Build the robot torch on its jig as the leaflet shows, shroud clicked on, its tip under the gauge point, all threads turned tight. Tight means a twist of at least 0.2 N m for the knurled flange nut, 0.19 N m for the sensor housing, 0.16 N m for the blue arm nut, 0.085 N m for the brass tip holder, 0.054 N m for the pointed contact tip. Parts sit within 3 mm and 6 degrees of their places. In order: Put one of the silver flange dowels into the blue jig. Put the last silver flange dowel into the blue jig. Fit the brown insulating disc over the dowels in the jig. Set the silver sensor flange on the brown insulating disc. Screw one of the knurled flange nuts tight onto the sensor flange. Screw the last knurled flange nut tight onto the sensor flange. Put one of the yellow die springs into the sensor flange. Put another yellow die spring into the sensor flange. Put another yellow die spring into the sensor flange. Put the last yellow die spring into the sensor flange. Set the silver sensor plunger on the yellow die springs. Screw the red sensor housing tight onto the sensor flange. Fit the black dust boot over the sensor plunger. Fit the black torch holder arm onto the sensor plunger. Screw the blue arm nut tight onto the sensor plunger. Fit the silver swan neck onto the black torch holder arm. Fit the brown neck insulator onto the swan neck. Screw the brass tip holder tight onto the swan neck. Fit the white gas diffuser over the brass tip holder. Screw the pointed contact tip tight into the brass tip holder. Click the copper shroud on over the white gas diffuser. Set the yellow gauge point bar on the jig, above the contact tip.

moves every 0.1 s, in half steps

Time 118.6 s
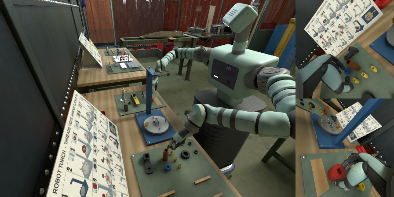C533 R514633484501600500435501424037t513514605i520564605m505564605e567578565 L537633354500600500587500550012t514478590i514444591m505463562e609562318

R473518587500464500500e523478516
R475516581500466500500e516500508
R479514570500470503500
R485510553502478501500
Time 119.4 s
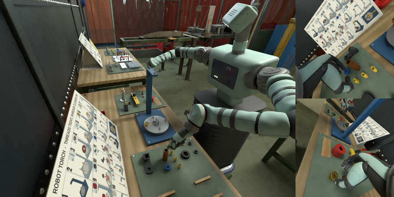C533 R505638509501600500465500406037t513514605i520564605m505564605e572578568 L537633354500600500587500550012t514478590i514444591m505463562e609562318

hold
hold
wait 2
R503496497
R504496495
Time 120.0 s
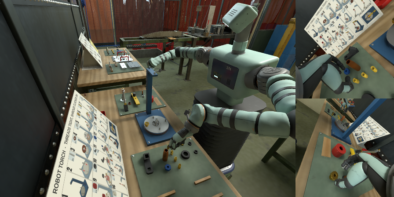C533 R505638509500600500465500406037t513514605i520564605m505564605e572578568 L537633354500600500587500550012t514478590i514444591m505463562e609562318

hold
hold
hold
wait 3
R501506498
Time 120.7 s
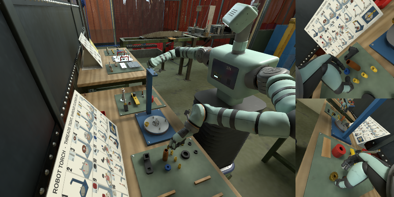C533 R505639509500600500465500406037t513514605i520564605m505564605e572578568 L537633354500600500587500550012t514478590i514444591m505463562e609562318

R500518497500498500500
R500530497
R503536497
R504530498
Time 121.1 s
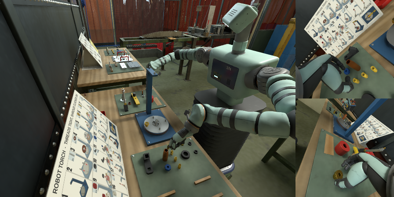C533 R505645508501600500466500406037t513514605i520564605m505564605e572584566 L537633354500600500587500550012t514478590i514444591m505463562e609562318

R503522500
R503512500
hold
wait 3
Rt500506500i500496500m500495500
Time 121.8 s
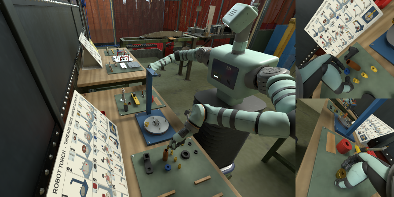C533 R505649508501600500466500406037t513514605i520564605m505564605e572586566 L537633354500600500587500550012t514478590i514444591m505463562e609562318

hold
Rt500506500i500496500m500495500
Rt500505499i500496500m500495500
Rt500505499i500496500m500495500
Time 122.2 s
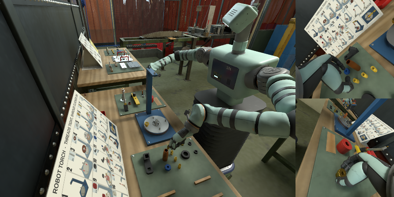C533 R505649508500600500466500406026t513520605i520559605m505558605e572586566 L537633354500600500587500550012t514478590i514444591m505463562e609562318

Rt500505500i500496500m500495500
Rt500501500i500496500m500495500
Rt500498500i500496500m500500499
Ri500496500
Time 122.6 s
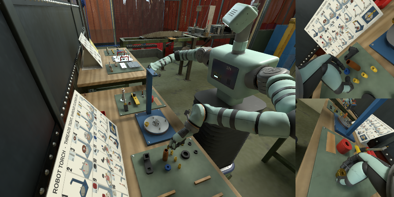C533 R505649508500600500466500406021t513521605i520554605m505555606e572586566 L537633354500600500587500550012t514478590i514444591m505463562e609562318

Ri500496500
hold
Rt500507499i499499500m500498500
Rt501511498i499498499m500496499
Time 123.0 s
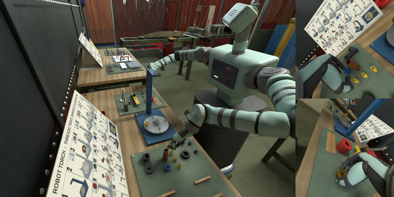C533 R505649508500600500466500406021t513520604i520552605m505555605e572586566 L537633354500600500587500550012t514478590i514444591m505463562e609562318

hold
R501494498t501510498i499495498m500496499
R501492498t501511497i499494498m500495498
R503488500t501512497i499493498m500494498
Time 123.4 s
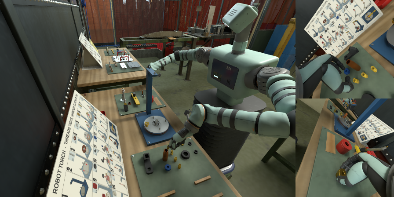C533 R505648508500600500466500406018t513523604i520553605m505555605e572586566 L537633354500600500587500550012t514478590i514444591m505463562e609562318

R503484500
R504472495
R505456484
R512448463t501514496i499493498m500493498
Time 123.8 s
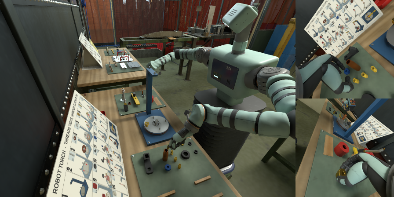C533 R505643507500600500466500406018t513523604i520552605m505554605e571582567 L537633354500600500587500550012t514478590i514444591m505463562e609562318

R519446438t501516495i499492497m499492497
R522446422t501518494i499491497
R524448414
R528456409
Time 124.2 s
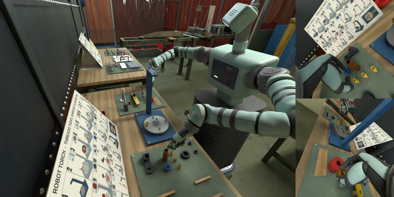C533 R510632491500600501466501406017t513524604i520552605m505554605e566577565 L537633354500600500587500550012t514478590i514444591m505463562e609562318

R529466405m500491496
R527476403
R529484402
R530490400
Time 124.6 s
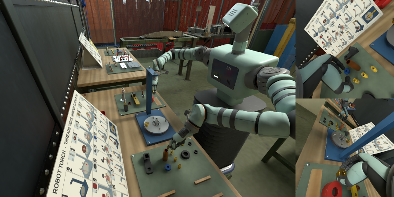C533 R516627469500600501466501406016t513524604i520552605m505554605e556582556 L537633354500600500587500550012t514478590i514444591m505463562e609562318

R530494400499500502500
R529496402e452550427
R529496402e455548419
R529498402
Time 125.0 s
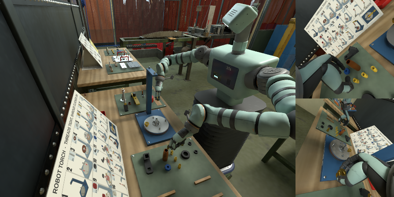C533 R521627450500600501466501406016t513524604i520552605m505554605e544592540 L537634353500600500587500550012t514478590i514444591m505463562e609562318

R530500400
R530504403
R530508403
R528508409
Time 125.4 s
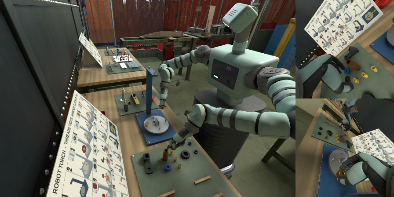C533 R528628425500600501466501406016t513524604i520552605m505554605e537598519 L537633353500600500587500550012t514478590i514444591m505463562e609562318

R525508419
R518512440
R511520468
R505518488
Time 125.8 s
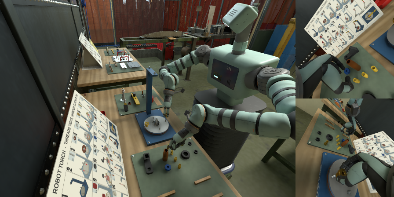C533 R531631412500600501466501406016t513524604i520552605m505554605e536602506 L537634353500600500587500550012t514478590i514444591m505463562e609562318

R501508498t500514496i499493498m500493497
Rt500511497i499495499m500494498
hold
Rt500512497i499494498
